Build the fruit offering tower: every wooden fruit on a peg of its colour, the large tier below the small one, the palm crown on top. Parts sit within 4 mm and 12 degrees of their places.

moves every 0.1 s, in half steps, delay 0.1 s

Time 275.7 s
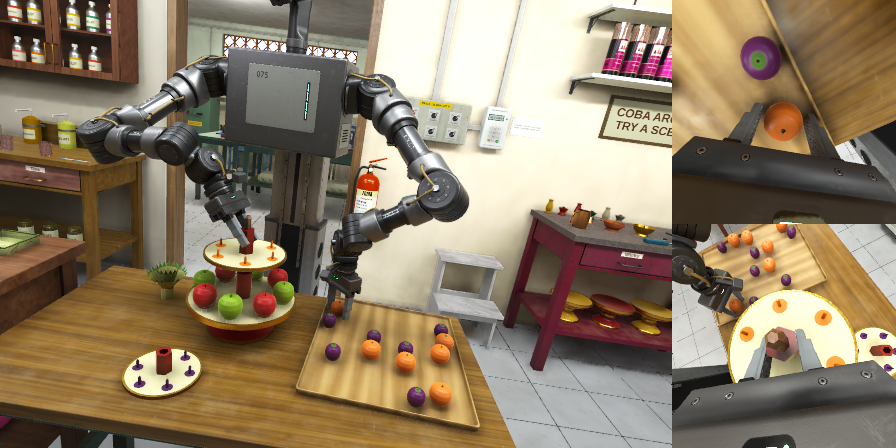C516 R456586475560577479467500406032e354538506 L518640500500600500438500578059e566539469

R500542500
R500522500
R500508500
hold
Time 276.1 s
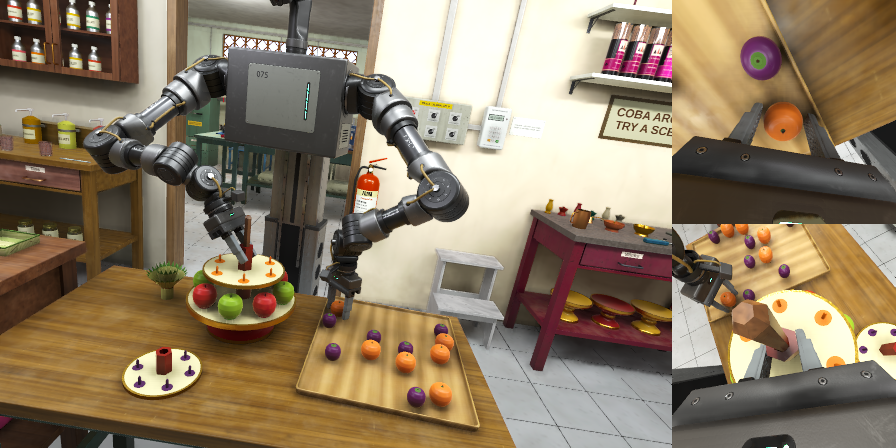C516 R456595475561577478467500406032e355543510 L518640500500600500438500578059e566539469

hold
R498502501500500500514 L500500500500500500460
L500500500500500500460
L500500500500500500460
hold
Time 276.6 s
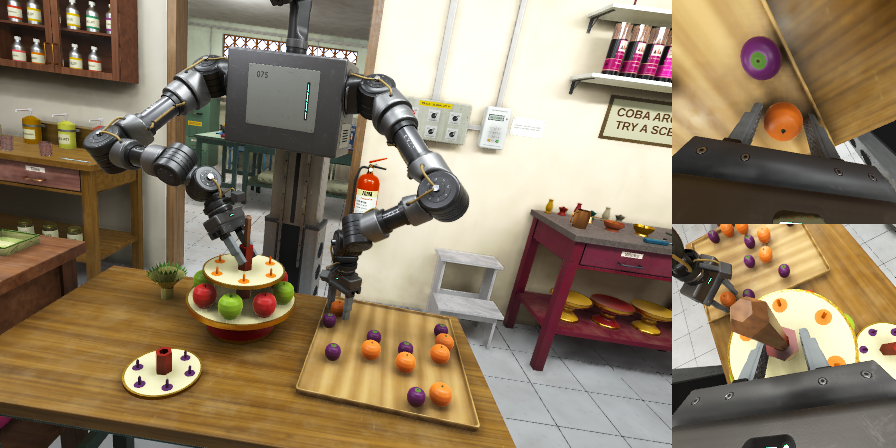C516 R456596475561577478467500406046e355543510 L518640500500600500438500578059e566539469

L500498500500500500460
L500498500500500500490
R498496501 L500496500500500500490
R485480504 L500478500500500500490
